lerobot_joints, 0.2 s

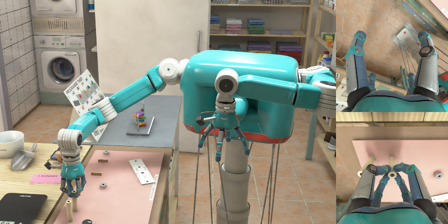R joints 27 55 -19 78 -122 94 40, 461 -499 85, 1 0 -100, -85 52 -1, 12, tips 0 -13 122, 13 0 122, 0 13 122, -12 0 122. L joints 94 29 -66 91 -83 98 -8, 418 23 329, 0 0 -100, 0 -100 0, 126, tips 0 73 123, 73 0 123, 0 -73 123, -73 0 123. Torso joints 584. Base. Camera 1604 251 902, -88 -31 -35, -33 94 0
{"right_j1.pos": 27.4, "right_j2.pos": 54.7, "right_j3.pos": -18.8, "right_j4.pos": 78.3, "right_j5.pos": -121.6, "right_j6.pos": 93.5, "right_j7.pos": 40.3, "right_grip.pos": 10, "right_thumb_x.pos": 0.0, "right_thumb_y.pos": -12.7, "right_thumb_z.pos": 121.9, "right_index_x.pos": 13.3, "right_index_y.pos": 0.0, "right_index_z.pos": 121.7, "right_middle_x.pos": 0.0, "right_middle_y.pos": 12.9, "right_middle_z.pos": 121.8, "right_ring_x.pos": -12.3, "right_ring_y.pos": 0.0, "right_ring_z.pos": 122.2, "left_j1.pos": 93.5, "left_j2.pos": 28.8, "left_j3.pos": -66.0, "left_j4.pos": 91.4, "left_j5.pos": -83.1, "left_j6.pos": 97.6, "left_j7.pos": -7.8, "left_grip.pos": 100, "left_thumb_x.pos": 0.0, "left_thumb_y.pos": 72.7, "left_thumb_z.pos": 123.1, "left_index_x.pos": 72.8, "left_index_y.pos": 0.0, "left_index_z.pos": 123.1, "left_middle_x.pos": 0.0, "left_middle_y.pos": -72.8, "left_middle_z.pos": 123.1, "left_ring_x.pos": -72.8, "left_ring_y.pos": 0.0, "left_ring_z.pos": 123.1, "t1.pos": 584.2, "forward.pos": 0.0, "left.pos": 0.0, "turn_left.pos": 0.0}

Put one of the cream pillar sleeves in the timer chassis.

{"right_j1.pos": 27.5, "right_j2.pos": 54.9, "right_j3.pos": -18.7, "right_j4.pos": 78.7, "right_j5.pos": -121.4, "right_j6.pos": 93.9, "right_j7.pos": 40.5, "right_grip.pos": 0, "right_thumb_x.pos": 0.0, "right_thumb_y.pos": -2.8, "right_thumb_z.pos": 117.0, "right_index_x.pos": -1.2, "right_index_y.pos": 0.0, "right_index_z.pos": 114.3, "right_middle_x.pos": 0.0, "right_middle_y.pos": -1.1, "right_middle_z.pos": 114.3, "right_ring_x.pos": 2.2, "right_ring_y.pos": 0.0, "right_ring_z.pos": 113.8, "left_j1.pos": 93.5, "left_j2.pos": 28.8, "left_j3.pos": -66.0, "left_j4.pos": 91.4, "left_j5.pos": -83.1, "left_j6.pos": 97.5, "left_j7.pos": -7.7, "left_grip.pos": 100, "left_thumb_x.pos": 0.0, "left_thumb_y.pos": 72.7, "left_thumb_z.pos": 123.1, "left_index_x.pos": 72.8, "left_index_y.pos": 0.0, "left_index_z.pos": 123.1, "left_middle_x.pos": 0.0, "left_middle_y.pos": -72.8, "left_middle_z.pos": 123.1, "left_ring_x.pos": -72.8, "left_ring_y.pos": 0.0, "left_ring_z.pos": 123.1, "t1.pos": 584.2, "forward.pos": 0.0, "left.pos": 0.0, "turn_left.pos": 0.0}
